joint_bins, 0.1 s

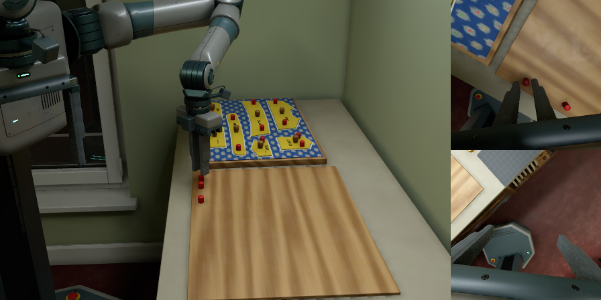R joints 110 60 -80 127 -65 105 -87, 433 -303 331, 0 0 -100, -38 -93 0, 128. L joints 99 60 -122 141 74 -72 152, 382 287 48, 0 0 -100, 93 -36 0, 24. Torso joints 645. Base. Camera 990 -791 677, -40 81 -42, 90 44 -2

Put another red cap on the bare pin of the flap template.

128 128 128 128 128 128 128 255 125 127 127 127 125 129 128 48 128 128 128 128
